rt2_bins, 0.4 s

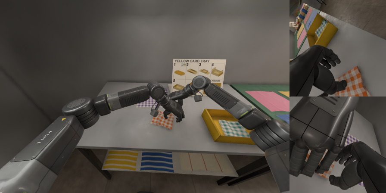R 561 -159 913, 0 0 -100, 25 97 0, 38, tips 15 20 124, 21 73 126, 4 73 125, -12 74 121, -27 75 109. L 478 -139 913, 20 -5 -98, 25 97 0, 46, tips 15 -17 124, 21 -77 126, 4 -78 125, -13 -77 122, -27 -79 109. Base. Head 2 34. Camera 120 2 1355, 78 3 -62, 4 -100 0

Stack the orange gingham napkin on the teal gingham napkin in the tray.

0 124 127 116 128 127 123 196 128 138 126 128 121 127 128 125 127 128 127 128 128 127 128 128 127 115 128 127 123 160 129 123 128 128 132 128 128 129 128 128 131 128 128 131 128 128 128 128 128 128
